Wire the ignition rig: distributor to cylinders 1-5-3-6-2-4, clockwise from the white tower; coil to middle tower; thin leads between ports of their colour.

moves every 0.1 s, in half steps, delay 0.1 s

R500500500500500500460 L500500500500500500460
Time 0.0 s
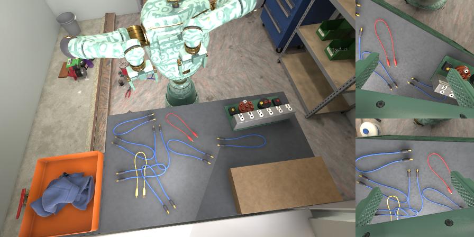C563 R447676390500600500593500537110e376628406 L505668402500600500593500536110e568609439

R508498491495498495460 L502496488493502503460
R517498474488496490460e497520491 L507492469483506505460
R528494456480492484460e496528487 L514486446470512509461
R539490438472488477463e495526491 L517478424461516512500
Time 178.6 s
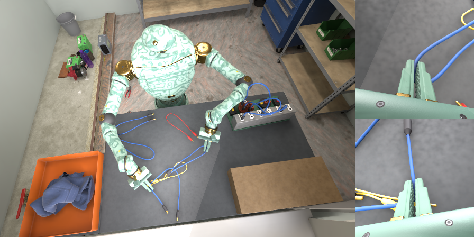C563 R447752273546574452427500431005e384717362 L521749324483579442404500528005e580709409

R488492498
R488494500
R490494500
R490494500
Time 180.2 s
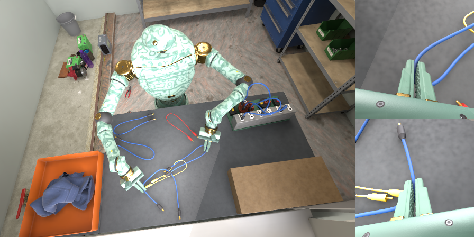C563 R438749271546574452428500431005e380715363 L521749324483579442404500528005e580709409

R488496500
R488496500
R488498500
R488498500
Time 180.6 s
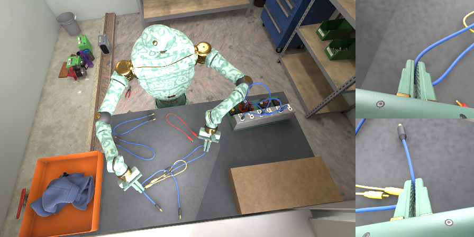C563 R436748271546574452428500431005e379714363 L521749324483579442404500528005e580709409

R490498500
R490496500
R490496500
R490498500
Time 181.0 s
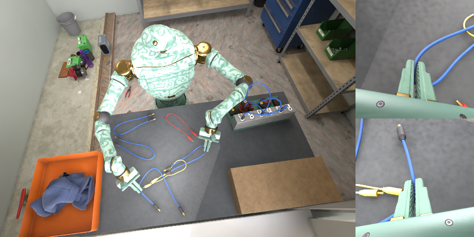C563 R433748271546574451428500431005e377714364 L521749324483579442404500528005e580709409

R490498500
R490498500
R488498500
R488498500
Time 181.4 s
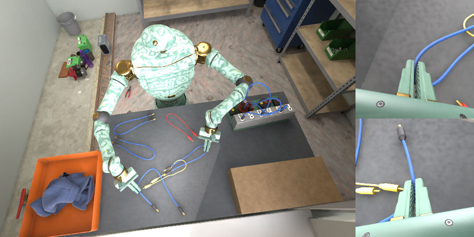C563 R431748271546574452428500431005e377714364 L521749324483579442404500528005e580709409

R488498500
R490498500
R492498501
hold
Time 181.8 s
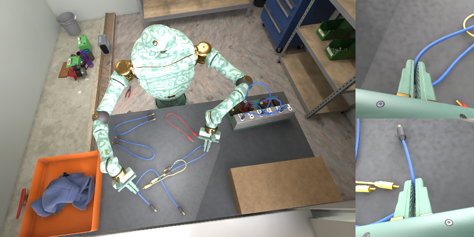C563 R429748270546574451428500431005e376714364 L521749324483579442404500528005e580709409

hold
hold
hold
hold
R502498502
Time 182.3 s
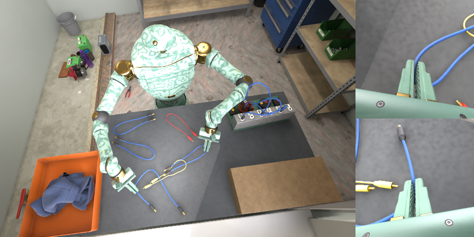C563 R428748270546574451428500431005e376714365 L521749324483579442404500528005e580709409

hold
hold
hold
R489498514 L500500502
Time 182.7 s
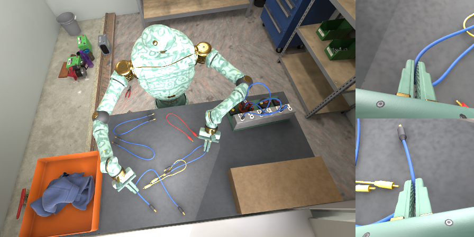C563 R428748270546574451428500431005e376714365 L521749324483579442404500528005e580709409

R479498529 L500502502
R468498545 L500502502
R462500556 L500504502
R457502564 L500506502
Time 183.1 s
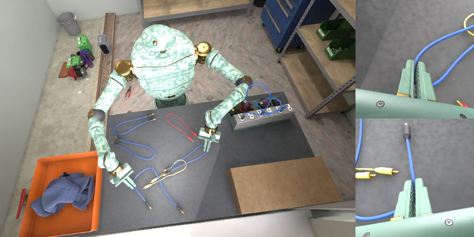C563 R423748277546574451427499431005e368715369 L521750324483579442404500528005e580710409

R454504569 L500506502
R453506571 L500506502
R457508570 L500506502
R463510561 L500506500
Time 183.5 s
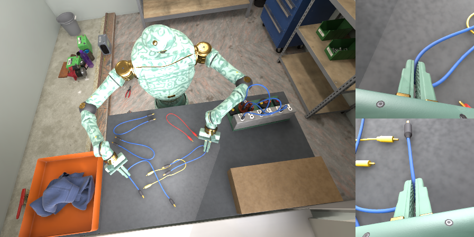C563 R412750294546574451427499431005e349714384 L521752324483579442404500528005e580711410

R471510552 L500506500
R479508539
R487506526 L500502502
R496504513
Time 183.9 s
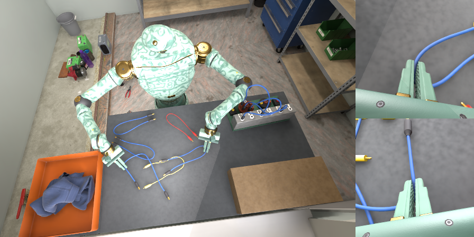C563 R407752302546574451427500431005e344712390 L521753324483579442404500528005e580711410

hold
hold
hold
hold
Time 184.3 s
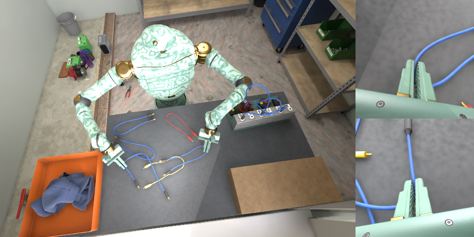C563 R407752303546574451427500431005e343712392 L521753324483579442404500528005e580711410

R500498502500500500525 L500498502500500500525
hold
hold
hold
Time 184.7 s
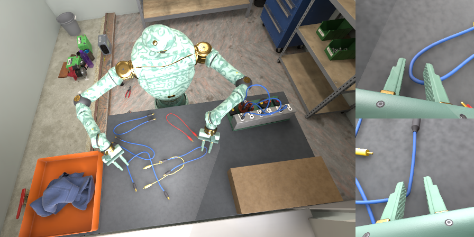C563 R407752303546574451427500431030e343712392 L521753324483579442404500528030e580711410

R498488502 L500488500
R495468505 L496468499
R492446509 L486444498
R490430510 L474422496
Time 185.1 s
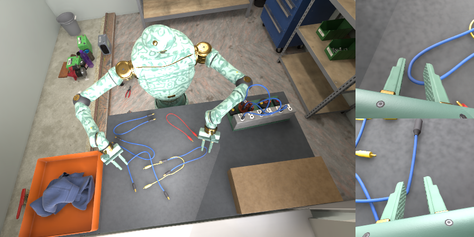C563 R406748304546574451427500431030e342711392 L520748324483579442404500528030e580710409

R488420512 L463410494
R487416516 L451406491
R485416516 L445404488
R485420516 L439406489
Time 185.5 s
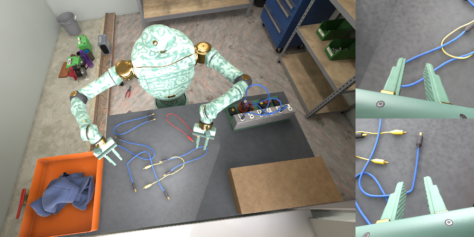C563 R403730307546574451427500431030e340706394 L511729322483579442404500528030e575700403

R487428514 L439416489
R490440512 L447430491
R492456511 L461448493
R495468507 L472462495
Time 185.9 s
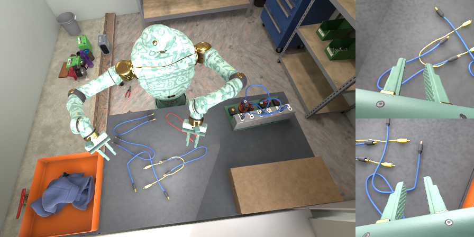C563 R401716310546574451428500431030e340702394 L499712320483580442404500528030e564688396

R497480504 L482476497
hold
hold
hold
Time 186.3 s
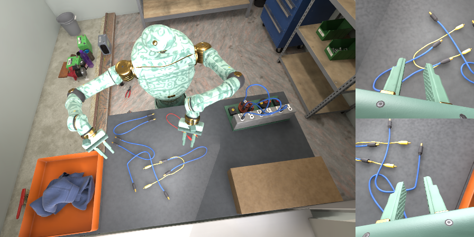C563 R400712310546574452428500431030e340701394 L496708320483580442404500528030e560684395

hold
hold
B500500495
B500500485
B500500475
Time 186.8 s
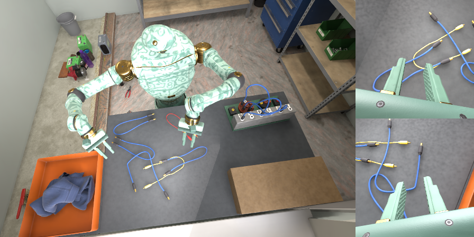C563 R399712311546574451427500431030e339701395 L495708319483579442404500529030e560684394

B500500465
B500500456
B500500447
B499500440
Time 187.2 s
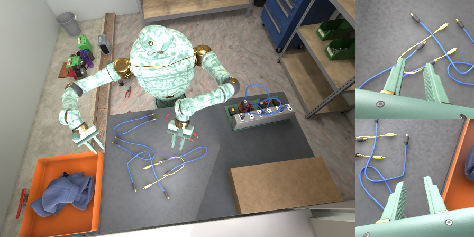C563 R383712318540574447421500439030e332701407 L479708316477579444408500538030e551685384

B499501434
B500501429
B500500425
B500500423
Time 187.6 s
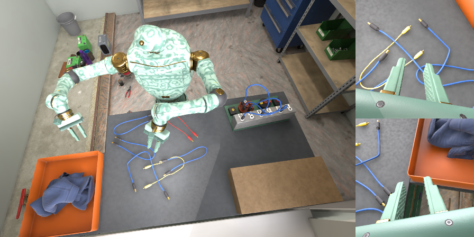C563 R354712336529574440410500456030e322701434 L448708316466579450417500556030e532684368

B500500422
B499500422
B499500424
B500500428
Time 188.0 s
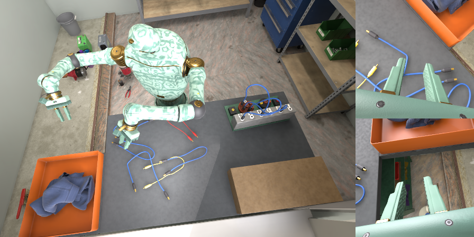C563 R324712366514574435402500479030e317701469 L411708323455580459433500574030e505684354

B500500433
B500501438
B500501445
B500500454
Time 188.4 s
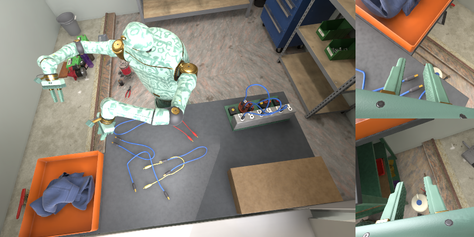C563 R305712397500574433400500500030e319701499 L381708337448580470450500587030e479684347

B500500463
B500500472
B500500482
B500500492
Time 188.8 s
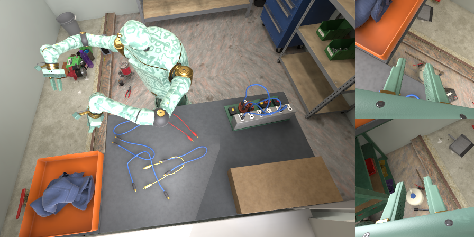C563 R297712416492574434401500512030e323701516 L365708348444580476461500592030e464684346

hold
hold
hold
hold
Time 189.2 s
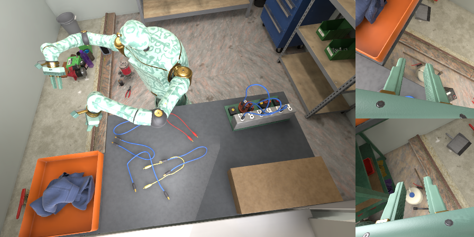C563 R296712418491574434401500513030e324701517 L363708349444580477462500592030e462684346

R507498497500498500500 L518498487501504496500
R515498495498496500500 L537500472503510492500
R524498490498496502500 L556500457504516490500
R527498486498494502500 L570500445504522487500
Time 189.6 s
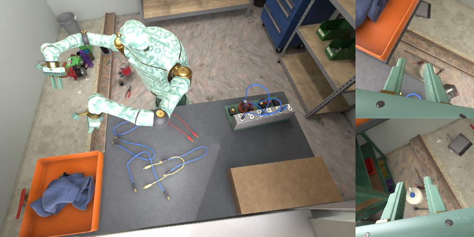C563 R297712417492574433401500512030e324701517 L367708346445581480465500594030e466684344

R531498483496492499500 L582502435505524483500
R533498483496492499500 L587504432505526481500
R533496483496490499500 L589504430503528480500
R533494483496490499500 L590504428501528480500
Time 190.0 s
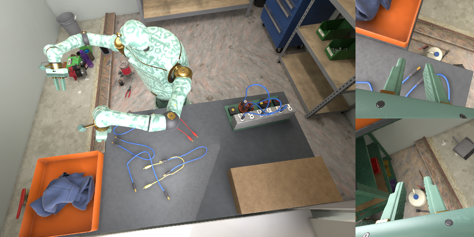C563 R304712414495572431400500507030e324702517 L384709332453588492483500598030e479684341

R535496484496490501500 L590506428500528478500
R533496483494492501500 L592508429500530478500
R534494481494492499500 L591510431498532477500
R536492482496490499500 L592512429496532475500
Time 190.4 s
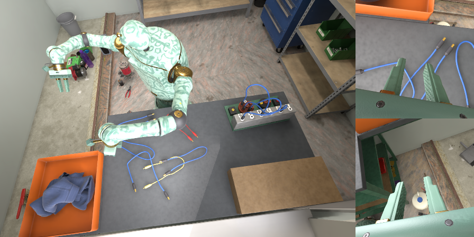C563 R311711410500570429400499500030e323702515 L404710316467594502505500600030e486680341

R535490484496488499500 L592516429494532475500
R533490483494488499500 L592518429492534474500
R533488483494490499500 L592520429490534474500
R533486483494488499500 L592524427488536474500
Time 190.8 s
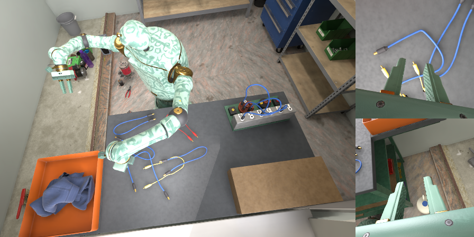C563 R319710406506567426400500492030e322703513 L424714300485599505529500596030e487676342

R534484481494488499500 L592530427486538473500
R533482483494488499500 L590536428484540473500
R533478483494488499500 L587544430482542473500
R531474485494488499500 L583554433480542474500
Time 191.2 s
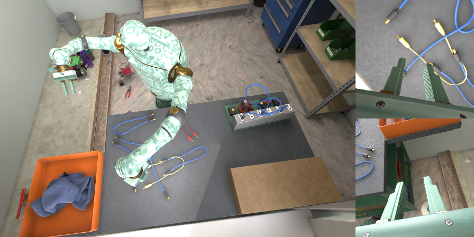C563 R326706402513564424402500483030e321704509 L443721284503600498555500584030e485677342

R529468487494486499500 L573568440478542476500
R524462488494486497500 L564576448477540478500
R516462491496490497500 L545574463480530484500
R509468495498494500500 L526568478485520491500
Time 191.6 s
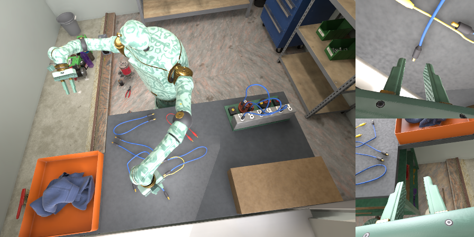C563 R332700399521561424404500473030e320704504 L460735270517596479578500563030e493683340

R506474499 L512552492492512497500
R502480500 L502536498
L500518500
hold
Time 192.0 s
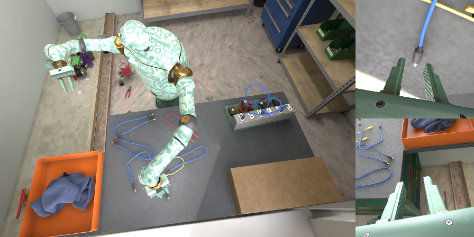C563 R334694398524560424405500470030e320702501 L463747267518594472584500555030e499689339

hold
R502498502
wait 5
L502502500
L504506503500498498500
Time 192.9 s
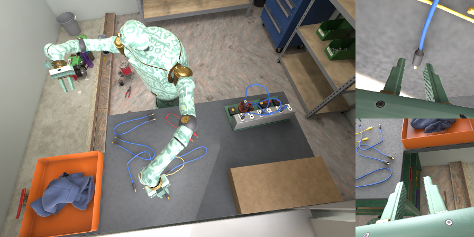C563 R334694398524560424404500470030e320702501 L463748267518594471584500555030e498689339

L504508503500496498500
L504508503
L504510503
L504510503500498500500
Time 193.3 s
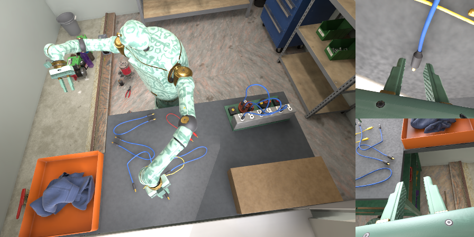C563 R333694398524560424404500470030e320702501 L464750267520594472583500556030e499690339

L502510500
R500500502 L500510500
L500508502
L502508502
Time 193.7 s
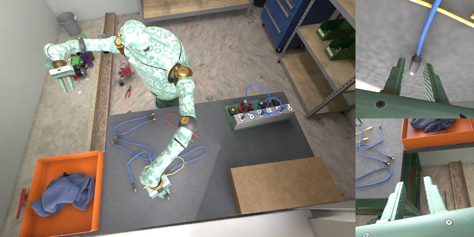C563 R333694399524560424404500470030e320702501 L464752267520594472582499557030e498691339

L502510500
L502510500
L500510500
L500510500
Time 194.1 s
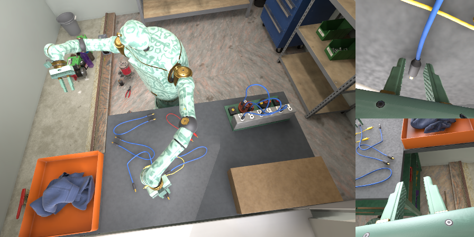C563 R333694399524560424404500470030e320702501 L464754267520594472582500557030e498692339

L502498500
hold
L500498500
hold
